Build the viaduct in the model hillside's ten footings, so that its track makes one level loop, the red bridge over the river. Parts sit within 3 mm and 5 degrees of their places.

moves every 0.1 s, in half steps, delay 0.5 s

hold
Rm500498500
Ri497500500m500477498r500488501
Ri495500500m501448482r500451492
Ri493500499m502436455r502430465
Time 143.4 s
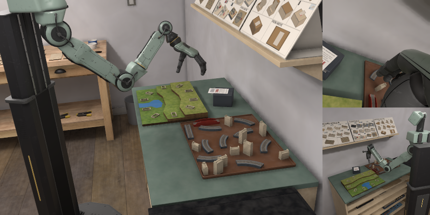C524 R521653698500600500596500472115t519487648i527625649m505626650r484626645e433651671

Rm502454450r503441438
Rm502481465r504473445
hold
Rm500498492r500500491
Ri500501500m500499494
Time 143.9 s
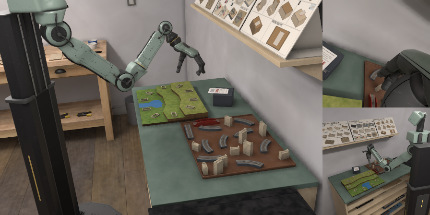C524 R521653698500600500596500472091t519487648i522623649m506572630r483575635e433651671

R500506485500502500500t500503501i500497500m500500496
R501516464500506500500t500507501i500494500
R503528442500508500500t500510501i500491500
R501536424500510500500t500511500i500490500
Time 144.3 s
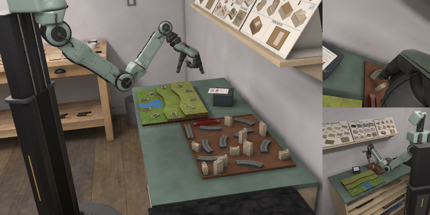C524 R521653698500600500596500472080t520487647i520621650m508553594r487548580e433651671

R500538414500514500500t500510500i500490500
R500540412500514500500t500510500i500490500
R500542412500514500500t500510500i500490500
R500544412500514500500t500511500i500489500
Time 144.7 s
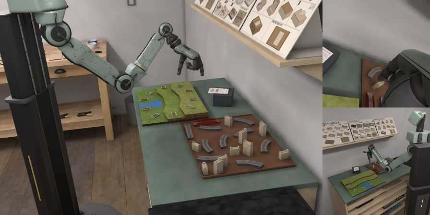C524 R521656690500600500595500468070t520494649i520614650m508553590r487548580e431654667

R499542410500514500500t500511500i500489500
R499542410498514501500t500510500i500495500
R497542411498514501500t500499500i500499500
R497542411499512498500t500507499i500491499m500500498r500500499
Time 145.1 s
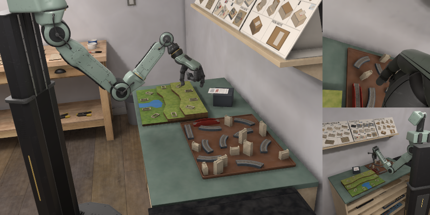C524 R521665671500600500591500459050t520507649i520601650m508553590r487548580e427660657

R495542411499512498500t499500500i500498500m500500499r499500500
R495542411498514501500t500504500m500500501r500500501
R495542411498514501500t500506500i500496500m500500501r500501500
R495542409499514498500t500503500i499501500r501500500
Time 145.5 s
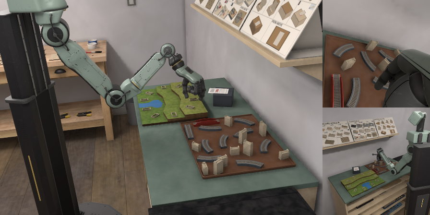C524 R521675651500600500586501449035t520518649i520592650m508553590r487548580e423665648

R495542409499514498500
R493542412498514501500
R493540418498514501500t500499500
R494536427499512498500r499500500
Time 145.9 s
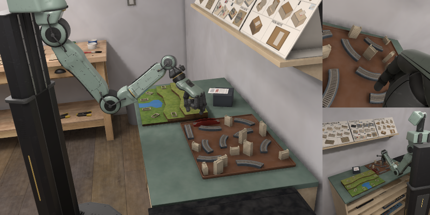C524 R520684631499600500581501441030t519521649i520588650m508552590r487548580e418668640

R494530439499510498500
R494526456498508501500
R498518473
R499508490
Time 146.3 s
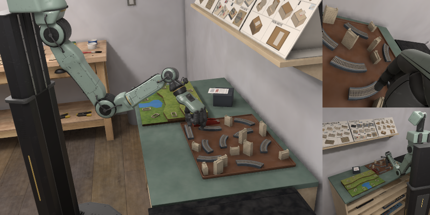C524 R519694611499600501574501432029t519523649i519590650m508552589r487548580e415669634

hold
hold
R501504502
R502526499499502498500
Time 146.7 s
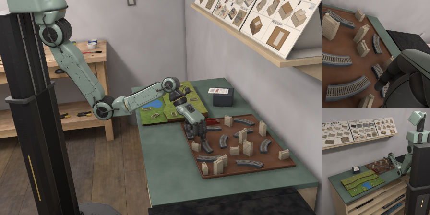C524 R518700601499600500570501428029t519522649i519590650m508552589r486548580e414670631

R504548499
R502544499
R500526500
R498510501
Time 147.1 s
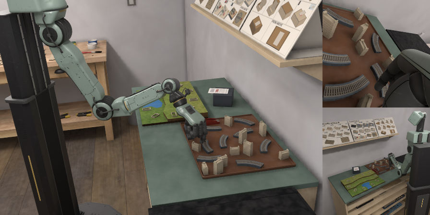C524 R518700600500600500570500428030t519522649i519590650m508552589r486548580e413670631

hold
R500500500
hold
Rt500502500i500498500
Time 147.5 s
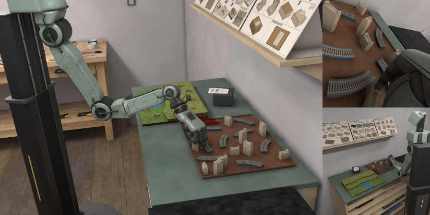C524 R519709600500600500569500428030t519522649i519590650m508552589r486548580e411671631

Rt500505500i500495500
hold
Rt500504500i500495500
Rt500504500i500495500
Rt500504500i501495500
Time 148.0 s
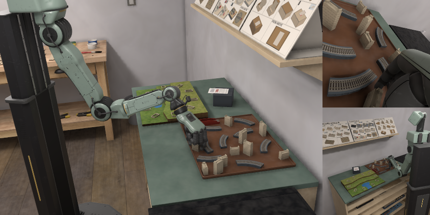C524 R519709600500600500569500428029t519522649i519590650m508552589r486548580e411671631

Rt500499500i500499500
Rt501504499i501495499m500500499r500500499
Rt501509498i501490498m500500496r500500497
Rt501513497i502487497r500500496
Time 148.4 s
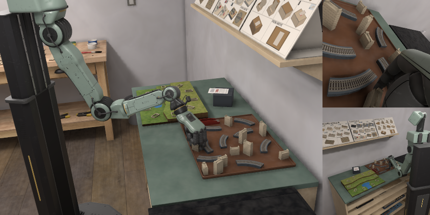C524 R518709600500600500569500428021t519527649i520584650m508552589r486548580e411671631

Rm500500496
Rt501513497i502487497m500500496r500500497
Rm500500496r500500497
Ri501487497m500500496r500501497
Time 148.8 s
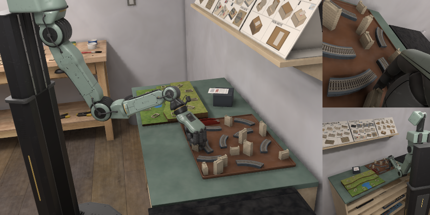C524 R518709600500600500569500428020t520528648i520582650m508552588r486548578e411671631

Rt501512498m500500496r500501497
R500494500m500500496r500501497
R501472504
R502450512m500501498r500501497
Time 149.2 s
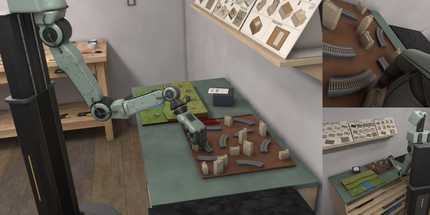C524 R518709600500600500569500428019t520529648i521582650m508553582r486548574e411671631

R502440541500498500500
R503444570
R506462592500496500500m500501499r500501499
R506480605
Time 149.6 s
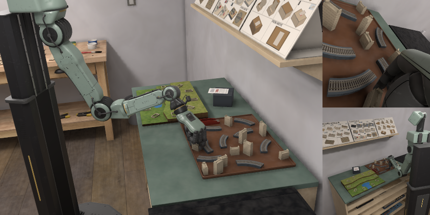C524 R519707601500600500569500428019t520529648i520582650m508553578r486550570e412671631

R504492608499496503500
R504498608
R504502608500496500500
R502502608500496500500
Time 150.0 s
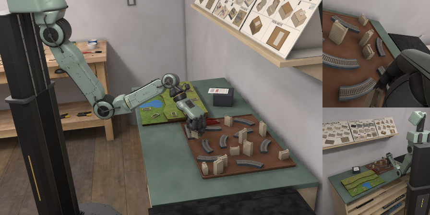C524 R519695614501600500571499429019t520529648i520582650m508554576r486551568e414670636

R501502609501496502500
R501502609503496501500
R500502607502496499500
R498502607500496500500
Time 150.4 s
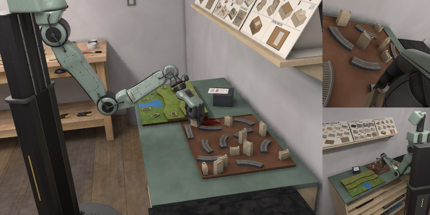C524 R520694639501600498572498431020t520529648i520582650m508554576r486551568e416669645

R498500607500496500500
R496500606500496500500
R496502600500496500500
R496502589500496500500
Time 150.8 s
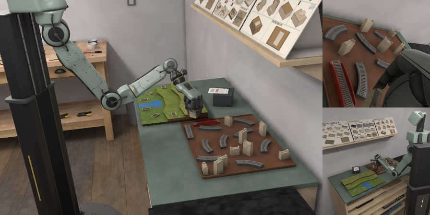C524 R520695663501600498574498433020t520529648i520582650m508554576r486551568e418666654

R496504568
R496506547502498499500
R499504523
hold
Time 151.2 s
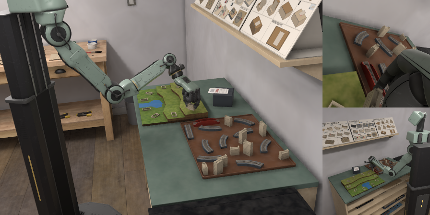C524 R519695686501600497576498435020t520529648i520582650m508554576r486551568e420662665

R500500500
hold
R500502500
R501510497503498501500
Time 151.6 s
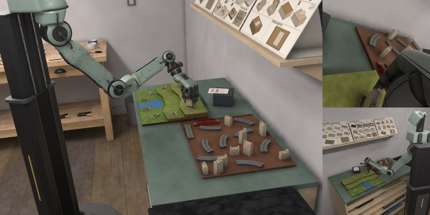C524 R519696698501600497577498436020t520529648i520582650m508554576r486551568e421660670

R501518497503496503500
R499518498
R499514498
hold
hold
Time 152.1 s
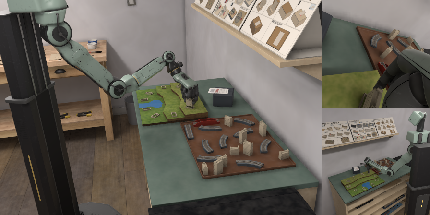C524 R519697698501600498577498436020t520529648i520582650m508554576r486551568e421660670

hold
R500504500t500510498i501491498
Rt500503499i500497499
Rt500499500i500501500
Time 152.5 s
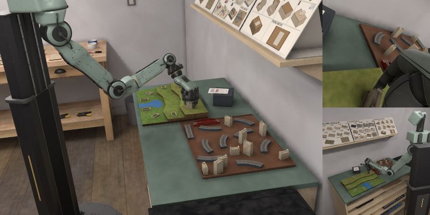C524 R519700698500600499578500438020t520529649i520581650m508554576r486551568e421660669

hold
Rt500499500i500501500
R500498500t500499500
R500494500t500497500i499503500
R499486498t500494500i499507500m500499504r500499503
R502468493t500495500i500506500m500498508r500498507
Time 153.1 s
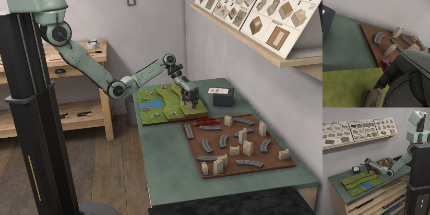C524 R519700698500600499578500438022t520527649i520583650m508554576r486551568e421660669

R505452482500502500500t500498500m500498509r500497508
R510454451500504500500m500499508r500499507
R516466417500504500500m500500506r500500505
R519480400500504500500
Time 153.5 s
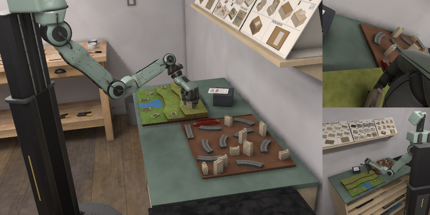C524 R519699697500600499578500438027t519524649i519587650m508554577r486551568e421660669

R520490395500506500500
R520496395500506500500r500500501
R518498396498506501500
R518500396498506501500
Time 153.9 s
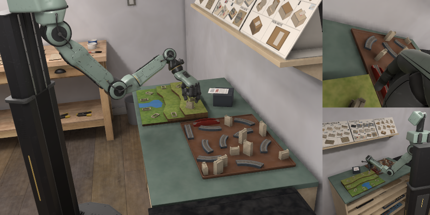C524 R521690687500600499577499436030t519522648i520590650m508552588r486549578e423661665

R516502397500506500500
R515500395500506500500
R515500395499506498500
R515500393499506498500
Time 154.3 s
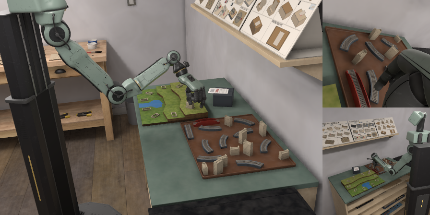C524 R525688663500600499574500433030t519522648i520590650m508552589r486549579e424662655

R513500395
R513498395498506501500
R513500393
R511502394499506498500
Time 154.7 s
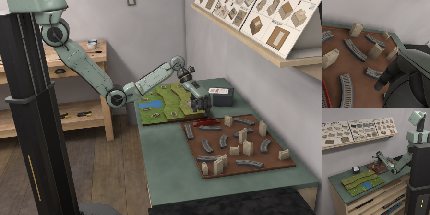C524 R529689640499600500571500430030t519522649i520590650m508552589r486549580e426663646

R511500394499506498500
R509498395499506498500
R509498395499506498500
R509500395499506498500
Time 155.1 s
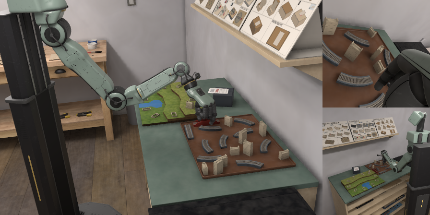C524 R532689616499600500568501427030t519522649i520590650m508552589r486549580e428662636

R506500393497506499500
R506502393498506501500
R505502396500506500500
R505506402499504498500
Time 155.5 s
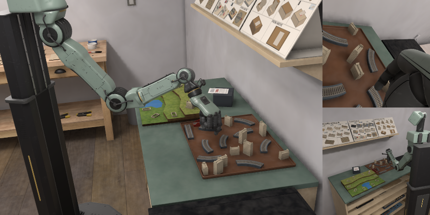C524 R535689592500600500565501424030t519522649i520590650m508552589r486549580e431659626

R505510415499504498500
R501518437497504499500
R500522460
R500516481499502498500
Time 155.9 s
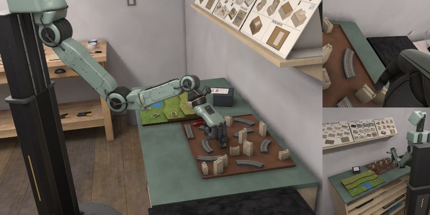C524 R536689568499600500562501421030t519522649i520590650m508552589r486549580e435653615

R501504496
hold
hold
hold
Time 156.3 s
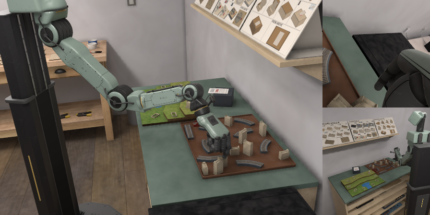C524 R537693553499600500560501420030t519522649i520590650m508552589r486549580e437649608

hold
R503526501t500503500i500497500
R503548501t500507500i500493500
R501542502t500506500i501490500
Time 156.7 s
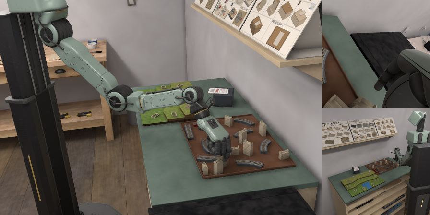C524 R537694553500600500559500420030t519522649i520590650m508552589r486549580e437649608

R500524500i500495500
R498512501t500503500i500496500
Rt500503500
Rt500504500
Ri500496499
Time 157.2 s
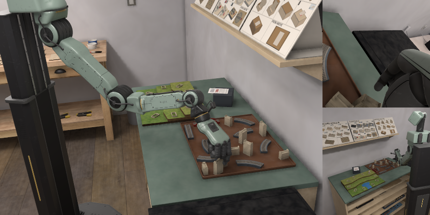C524 R537700553500600500559500420023t520526649i520586650m508552589r486549580e437649608

Rt500501500i500498500
Rt500503500i501496500
Rt499504500
Ri500496500
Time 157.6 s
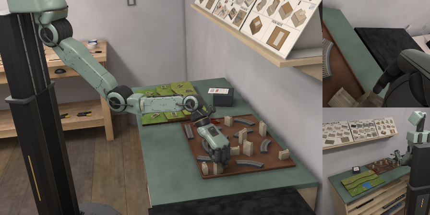C524 R537702553500600500559500420017t520530649i520581650m508552589r486549580e436650609

Rt500504500i500496500
Rt500504500i500496500
Rt500504500i500496500
Rt500504500i500495500
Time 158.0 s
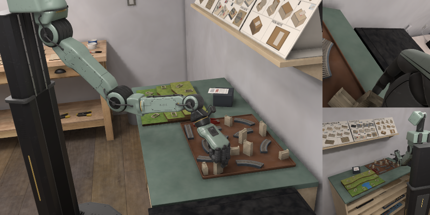C524 R537702553500600500559500420011t520534649i521577650m508552589r486549580e436650609

Rt500503499i500497499
Rt501508497i501493497m500500497r500500497
Rt501513496i502489496m500500496
Rr500500496
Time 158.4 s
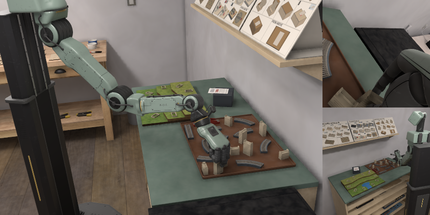C524 R537702553500600500559500420005t519538649i521573650m508552589r486549580e436650609

Ri502489497m500500496r500500497
Ri502488496m500500496r500500497
Rm500500496r500501497
Rt502511497m500500496r500501497
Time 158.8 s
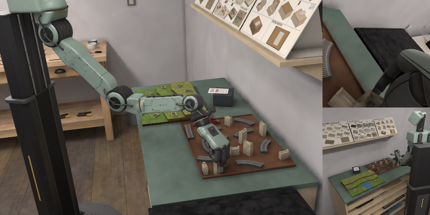C524 R537702553500600500559500420003t519540648i521572650m508552587r486549577e436650609

hold
R500494500m500500496r500501497
R500472500
R501448502498498501500m500501497r500501497
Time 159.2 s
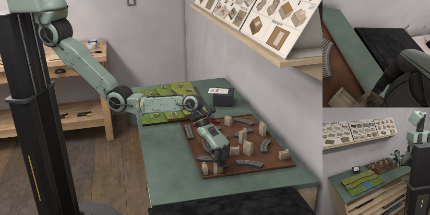C524 R537702553500600500559500420003t519540648i522572650m508552582r486549573e436650609

R498428513498496501500
R495422531500494500500
R489440560501488502500
R483466587501480502500
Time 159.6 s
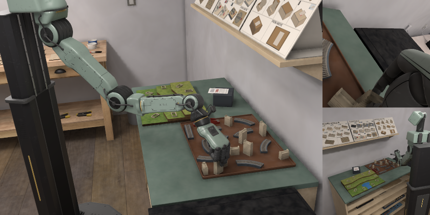C524 R537700553500600500559500420003t520540648i522571650m508553577r486551570e436650609

R479484601501476502500
R478494603501478502500
R478500605503478501500
R478504605503476501500
